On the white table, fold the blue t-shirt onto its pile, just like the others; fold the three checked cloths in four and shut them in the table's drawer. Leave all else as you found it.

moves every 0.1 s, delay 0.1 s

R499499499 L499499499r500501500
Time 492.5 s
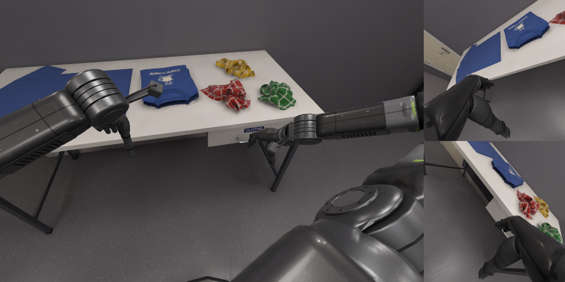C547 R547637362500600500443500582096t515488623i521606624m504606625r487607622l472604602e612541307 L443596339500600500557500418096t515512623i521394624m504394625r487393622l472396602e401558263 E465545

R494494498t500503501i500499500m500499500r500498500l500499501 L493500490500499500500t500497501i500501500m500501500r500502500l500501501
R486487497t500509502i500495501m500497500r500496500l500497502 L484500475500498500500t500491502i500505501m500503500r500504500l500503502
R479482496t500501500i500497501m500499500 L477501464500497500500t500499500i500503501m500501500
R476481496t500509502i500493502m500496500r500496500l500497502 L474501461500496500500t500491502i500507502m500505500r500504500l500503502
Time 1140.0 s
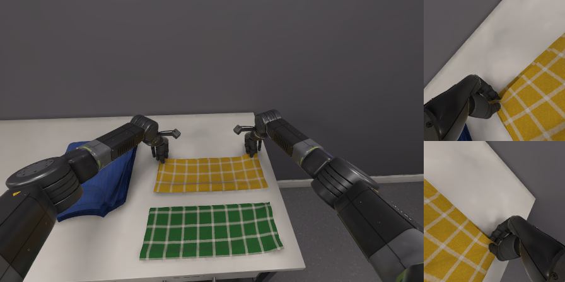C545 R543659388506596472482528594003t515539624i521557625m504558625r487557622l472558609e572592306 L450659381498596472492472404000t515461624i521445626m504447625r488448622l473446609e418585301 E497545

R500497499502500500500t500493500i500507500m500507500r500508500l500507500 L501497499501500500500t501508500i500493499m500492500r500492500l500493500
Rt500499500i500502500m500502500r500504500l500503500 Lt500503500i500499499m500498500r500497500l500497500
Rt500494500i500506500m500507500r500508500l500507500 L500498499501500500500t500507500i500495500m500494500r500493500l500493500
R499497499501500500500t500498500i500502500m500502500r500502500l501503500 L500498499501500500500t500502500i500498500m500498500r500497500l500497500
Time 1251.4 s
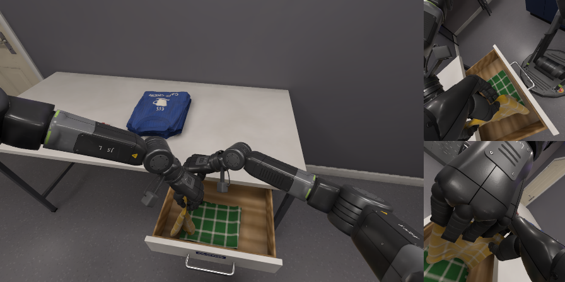C545 R482648346475597506406474522002t516542623i521559625m504558625r488553621l472555609e580603296 L480642320474596503404474512000t516458622i521442624m504443624r488446621l472444609e410542304 E497545

R514502496500500502500 L515503496
R514502497 L514503496500500501500
R514504497500500501500 L514503497500500501500
R514503497 L514503497
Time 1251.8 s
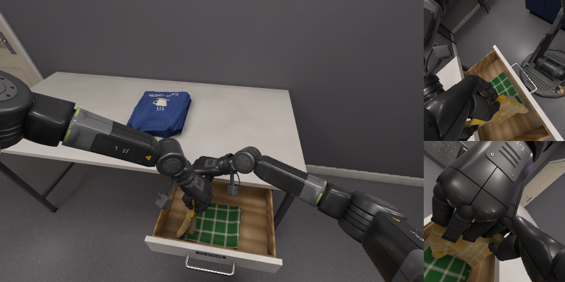C545 R488650345472596506407471522002t516542623i521559625m504558625r488553621l472555609e586604293 L486643319471596503405471512000t516458622i521442624m504443624r488446621l472444609e418542307 E497545

R513503497500500501500 L514503496501500501500
R513504497 L513504496
R513506497 L513505497e511509504
R512506497 L513506497e506513503
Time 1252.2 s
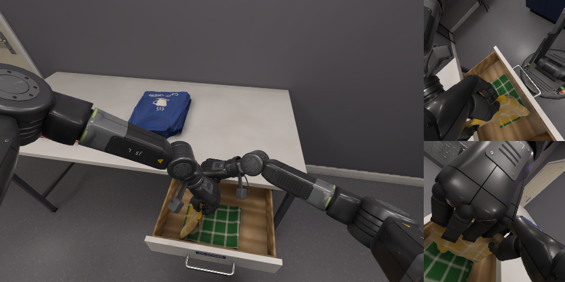C545 R494652344471595507407470522002t516542623i521559625m504558625r488553621l472555609e590605290 L492645318470595504405470512000t516458622i521442624m504443624r488446621l472444609e424542309 E497545

R511507497 L512506498500500500500e506514503
R511507497 L511507497e508514503
R512506498 L511506497e508513503
R508505498e505501496 L507505497e505509501
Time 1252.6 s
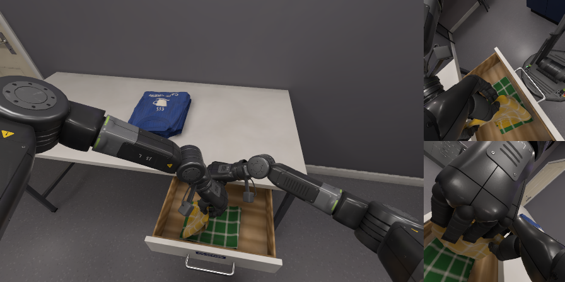C545 R499655344471595507407470522002t516542623i521559625m504558625r488553621l472555609e593605287 L497648318470595504405470512000t516458622i521442624m504443624r488446621l472444609e427548310 E497545

Re503501499
hold
hold
R499498499501500500500
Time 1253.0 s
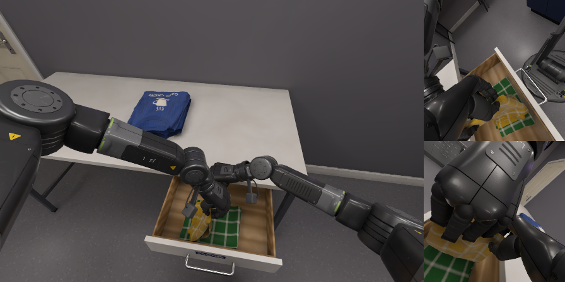C545 R500655343471595507407470522002t516542623i521559625m504558625r488553621l472555609e594605287 L498649317470595504405470512000t516458622i521442624m504443624r488446621l472444609e428550311 E497545

R499499499
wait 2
L499499499
R499499499 L498499499
hold
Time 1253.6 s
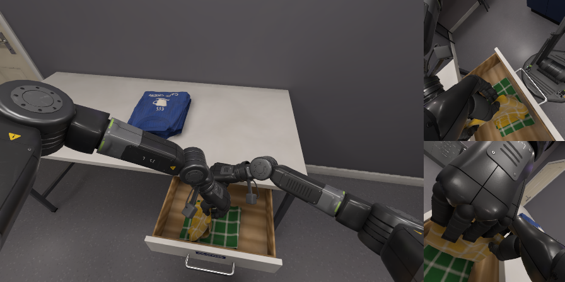C545 R500656343471595507407470522002t516542623i521559625m504558625r488553621l472555609e594606286 L498649317470595504405470512000t516458622i521442624m504443624r488446621l472444609e428550311 E497545

hold
R499499499 L499499499
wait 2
R504505498e500500500 L504505498e502511501
R509510497e503503495 L510511497e504521501
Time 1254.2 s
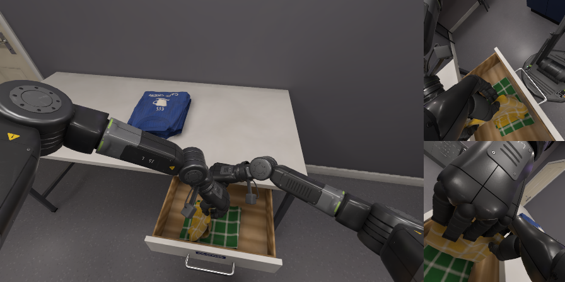C545 R500656343471595507407470522002t516542623i521559625m504558625r488553621l472555609e594606286 L498649317470595504405470512000t516458622i521442624m504443624r488446621l472444609e428549310 E497545

R513514497 L513514497e506528501
R513513497 L513513497e505527500
R513513497 L512513497e505526499
R513513497 L512514497e505527498
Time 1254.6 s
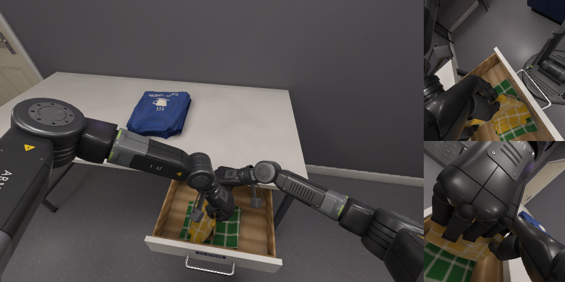C545 R504661343471595507407470522002t516542623i521559625m504558625r488553621l472555609e595607284 L502654317470595503405470512000t516458622i521442624m504443624r488446621l472444609e430559311 E497545

R512513497 L512513497e505528497
R512513497 L512513497e505527496
R513513497 L513512497e505526495
R513512497499500499500 L513512497500500499500e507525495
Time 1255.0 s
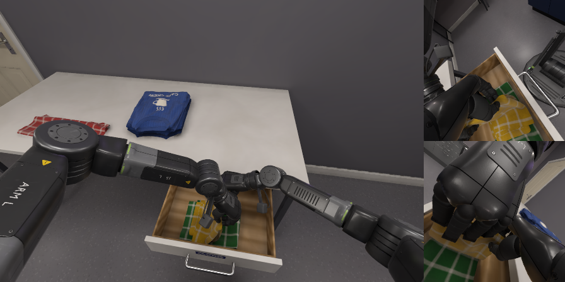C545 R510667342471595507407470522002t516542623i521559625m504558625r488553621l472555609e597609281 L508660316470595503405470512000t516458622i521442624m504443624r488446621l472444609e432570310 E497545

R513513497 L512513497e509520496
R512512497 L512513497
R511513497500500499500 L512513497501500499500
R511513497 L512514497501500498500
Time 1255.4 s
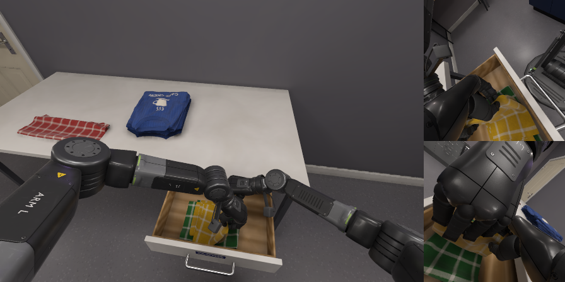C545 R515672341471596506407471522002t516542623i521559625m504558625r488553621l472555609e598610278 L513665315470595503405470512000t516458622i521443624m504443624r488446621l472444609e436578308 E497545

R510514497500499498500 L511514497500500498500
R509514498 L509514497500500498500
R508514498500500498500 L510515497500500498500
R508514498500501498500 L509515498500500498500
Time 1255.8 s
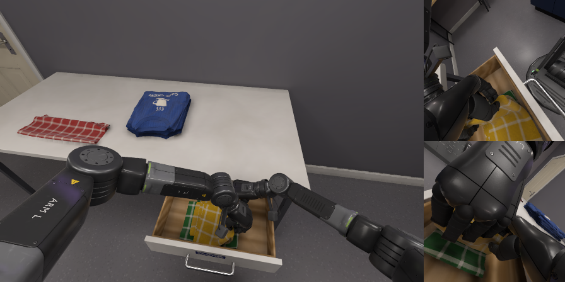C545 R520678340473596506406472521002t516542623i521559625m504558625r488553621l472555609e597611276 L518672314472596503405472512000t516458622i521443624m504443624r488446621l472444609e440583307 E497545

R508513498500500498500 L509514498500500498500
R507512498500500498500 L509513497500500498500
R506511498500500498500 L508512498500500498500
R504509498500500498500 L507511498500500498500
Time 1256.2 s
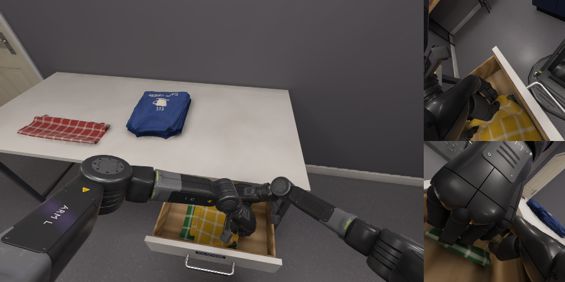C545 R523684340475597506406475522002t516542623i521559625m504558625r488553621l472555609e596613275 L522678314475597503404475512000t516458621i521443624m504443624r488446621l472444609e444588305 E497545

R504508499499500498500 L506510498500500498500
R503508498499500498500 L506510498500500498500
R503508499500500498500 L506510498500500497500e504514492
R503507498500500498500 L506509498e503516491
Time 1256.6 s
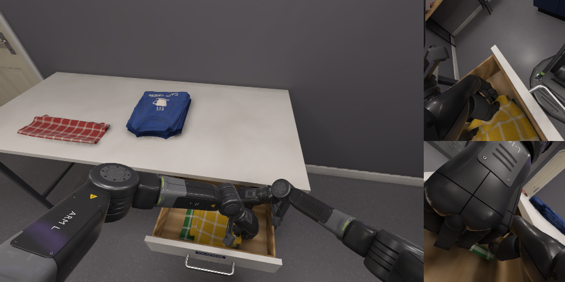C545 R525688339478597505405477522002t516542623i521559625m504558625r488553621l472555609e595614275 L525683313477597502403477512000t516458621i521443624m504443624r488446621l472444609e447592303 E497545

R502504499 L503505498t501493498e502511493
L501501499
hold
Lt501492497i500507498m500503499r500501500l500501500
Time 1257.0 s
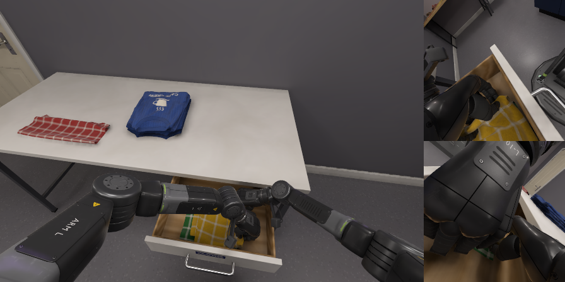C545 R526690339479598505405479522002t516542623i521559625m504558625r488553621l472555609e594614275 L527686313479598502403479512000t516458622i521442624m504443624r488446621l472444609e448597300 E497545

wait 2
R502499499500500499500 L500500499
R504498499500500498500 L500500499500500499500e499506497
R505498499500500498500 L500501499e497509495
R504497499500500498500 L499501500500500499500e497508495
